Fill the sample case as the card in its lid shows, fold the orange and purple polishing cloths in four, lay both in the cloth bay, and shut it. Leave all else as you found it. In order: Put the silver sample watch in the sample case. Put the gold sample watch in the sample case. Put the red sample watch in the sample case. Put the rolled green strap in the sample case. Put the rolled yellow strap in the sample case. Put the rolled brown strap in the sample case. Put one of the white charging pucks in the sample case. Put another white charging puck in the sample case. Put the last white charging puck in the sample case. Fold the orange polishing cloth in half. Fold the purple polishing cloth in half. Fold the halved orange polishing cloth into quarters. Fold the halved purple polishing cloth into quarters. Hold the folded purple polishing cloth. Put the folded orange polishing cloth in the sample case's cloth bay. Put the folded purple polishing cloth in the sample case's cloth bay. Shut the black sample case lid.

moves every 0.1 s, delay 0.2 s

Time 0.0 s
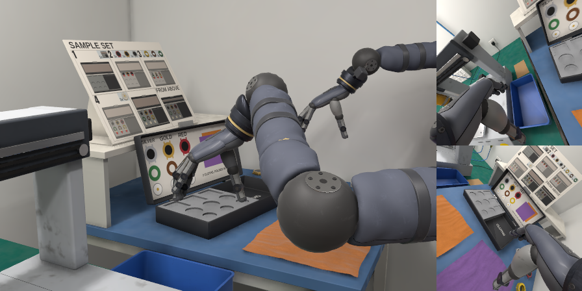C511 R570555562500600500403500522096t515488623i521606624m504606625r487607622l472604602e673501563 L495566461500600500598500478096t515512623i521394624m504394625r487393622l472396602e527545380

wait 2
Ri501500500r500489501l500498501
Ri502500500m501500500r500458494l502476507
Rm502500500r502437467l506446496
Rm502500500r503451448l507440467
Ri501500500l505464455
Rl501491466
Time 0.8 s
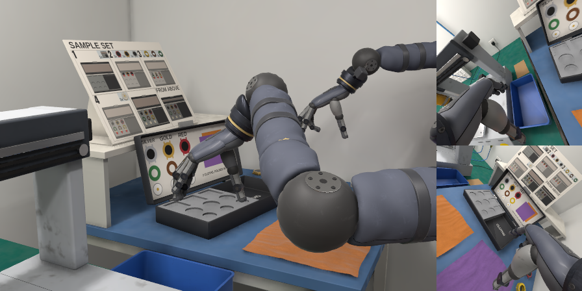C511 R570555562500600500403500522096t515488623i523606624m506606625r489542589l477547596e673501563 L495566461500600500598500478096t515512623i521394624m504394625r487393622l472396602e527545380

Rl500501485
Rt500501500i500499500m500499500r500501495
R498501504500504500500
R494502510500510500500i500499501
R491502514500515500500t500501501m500498500
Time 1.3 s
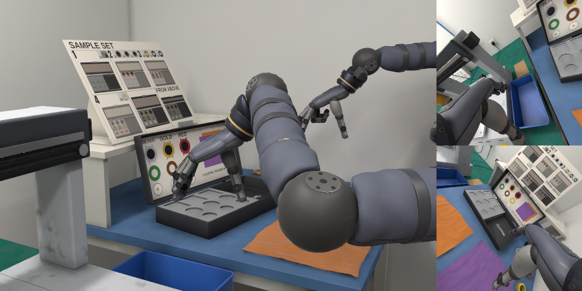C511 R569555563500600500403500524096t515489623i524604624m506606625r490540567l479539560e673501562 L495566461500600500598500478096t515512623i521394624m504394625r487393622l472396602e527545380

R490502515500517500500t500502501i500498501m500497500
R491502515500516500500
R491502515500516500500t500501500m500499500
R491502515500516501500t500503501i500498500m500498500l500501499e484493502
R491503515501516500500t500512503i500494502m500494501r500501498l500501498e485501509
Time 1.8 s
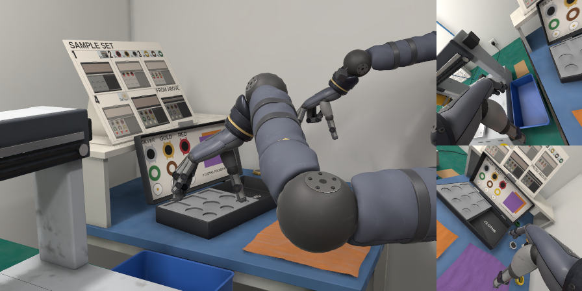C511 R565556571500600499414501551096t515491624i524603625m506603625r490540566l479539560e665492560 L495566461500600500598500478096t515512623i521394624m504394625r487393622l472396602e527545380

R491503516501516500500t500503501i500501500m500499500r500501500l501500500e484501508
R491503516500516500500t500509501i500498500m500496500r500500499l501500499e481493502
R491502515500516500500t500497498i500499499m500499499r500500501l500500501e480489498
R491502514500516500500t500505501i500497501m500495500r500500499l500500499e480493501
R491502514501516500500t500515501i500492501m500490500r500500497l500500498e480496503
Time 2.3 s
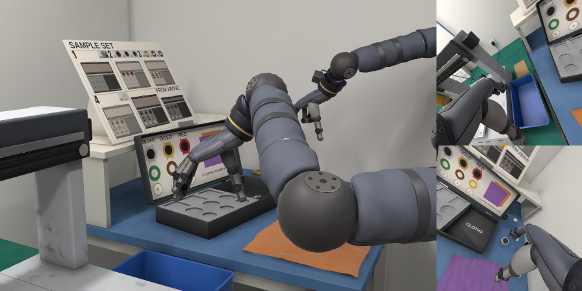C511 R560558579500600500433500574083t515500626i523598626m506598625r490540565l479539559e655490562 L495566461500600500598500478096t515512623i521394624m504394625r487393622l472396602e527545380

R491502515500516500500t500501500i500499500m500498500r500500501l500500501e480498505
R491502516500516500500t500506500i500497500m500497500r500500499l500500499e479498504
R491503515500516501500t500489498i500505499m500503500r500500502l500500502
R494502511501512500500t500503500i500498500m500497500r500500499l500500499
R497501505501506500500t500492498i500501499m500504500r500500502l500500501
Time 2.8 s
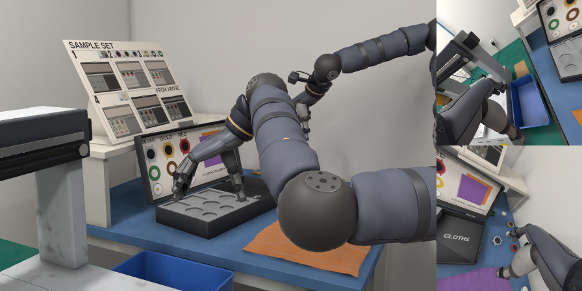C511 R555559587500600500457500591073t515505626i524595627m506592625r490540565l479539558e644488564 L495566461500600500598500478096t515512623i521394624m504394625r487393622l472396602e527545380

Rt500501500m500499500r499500500
Rt500494499m500504500r500500501
hold
hold
R501499500 L500500500
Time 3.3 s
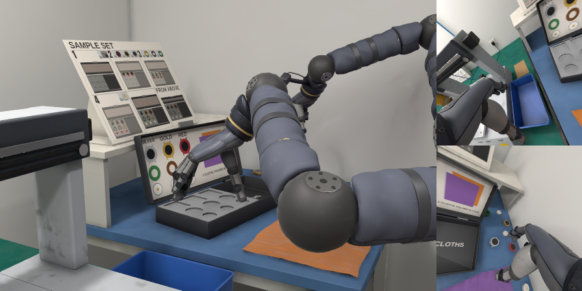C511 R554559588500600500462499593082t515499625i524596626m506596625r490540566l478539559e642487564 L495566461500600500598500478096t515512623i521394624m504394625r487393622l472396602e527545380

R502499501 L500500501 B500500502
R503500501 L501500503500501500500 B500500505
R504500502500501500500 L501500504 B500500508
R505500503 L501500505500501500500 B500500511
R507500504500502500500 L500500507500501500500 B500500514
R510500505500502500500 L501499509500502500500 B500500516
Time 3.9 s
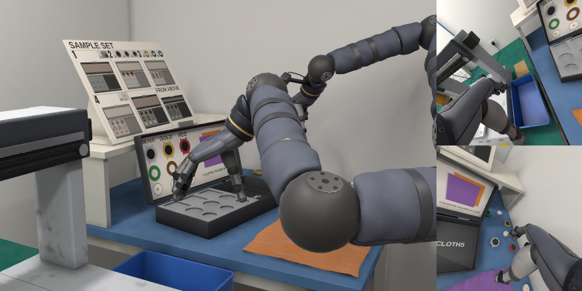C511 R553559588500600500462499592083t515498625i524596626m506596625r490540566l478539559e641488564 L495566460500600500598500478096t515512623i521394624m504394625r487393622l472396602e528545379

R513500507500502500500 L501499512500503500500 B500500518
R515500509500503500500 L502500515500503500500 B500500520
R517500511500504500500 L502500518500503500500 B500500521
R519500511500504499500 L502500519500504500500 B500500522
R520499512500504499500e516499496 L502500520500504500500 B500500523
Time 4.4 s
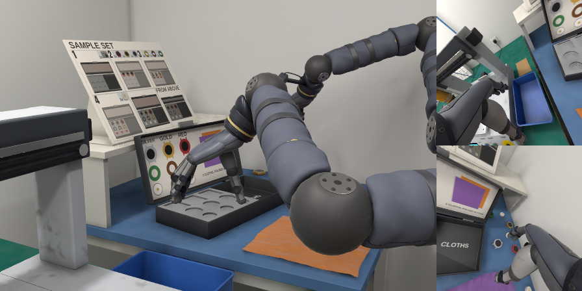C511 R550559586499600500460499591083t515498625i524596626m506596625r490540566l478539559e639489564 L494566457500600500598500481096t515512623i521394624m504394625r487393622l472396602e532545377

R521499512500504500500e517498495 L502500521500504501500 B500500524
R522499513500504500500e518500495 L502500521501504501500 B500500523
R523500514500505500500 L503499522501505500500 B500500522
R522500514500505500500 L503499523500505500500 B500500521
R521500513500504500500 L502499522500504500500 B500500520
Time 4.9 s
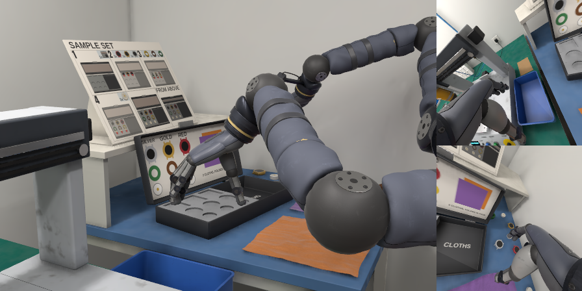C511 R549559585500600500459500591083t515498625i524596626m506596625r490540566l478539559e639489562 L494566456500600500598500481096t515512623i521394624m504394625r487393622l472396602e536545377

R521500512500504499500 L502501521500504500500 B500500519
R520500511500504499500 L502500519500504500500 B500500516
R518500511500504500500 L502500518500504500500 B500500514
R516500510500503500500 L502500516500503500500e498497511 B500500511
R514500508500503500500 L502500514500503500500e499496509 B500500508
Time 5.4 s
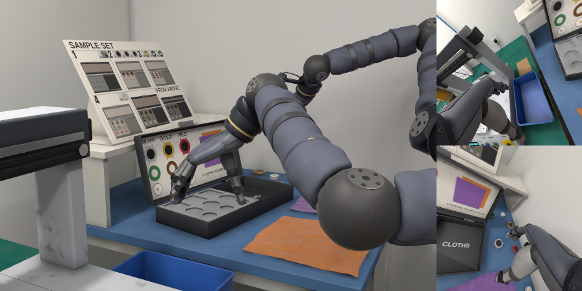C511 R551559586500600500460500592083t515498625i524596626m506596625r490540566l478539559e640490560 L494566457500600500598500480096t515512623i521394624m504394625r487393622l472396602e540544379

R511500507 L501500511 B500500505
R509500505500502500500 L501500509500502500500
R507499504 L500500507
R505499503 L500500505
R504500502501501500500 L501500503
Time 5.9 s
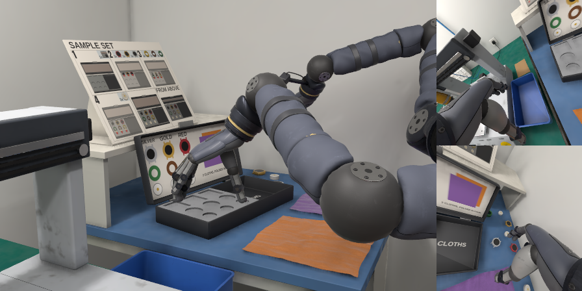C511 R554559588500600500462500592083t515498625i524596626m506596625r490540566l478539559e642490559 L495566461500600500598499478096t515512623i521394624m504394625r487393622l472396602e540543382

R502500501
L500500500501501500500
hold
L500500500500500500500
hold
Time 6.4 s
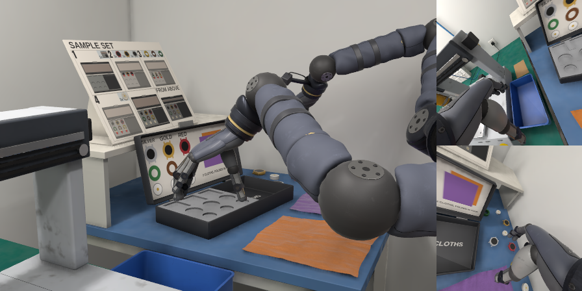C511 R555559589500600501463499593083t515498625i524596626m506596625r490540566l478539559e643489558 L495566462500600500597500477096t515512623i521394624m504394625r487393622l472396602e540543382

hold
hold
R499503502500496500500t500502500m500499500e503507505
R498507505500492500500t500508501i500497501m500496500r500500498l501500499e506515510
R498511508500490500500t500503500i500499500m500498500r499500500l501500500e508522515
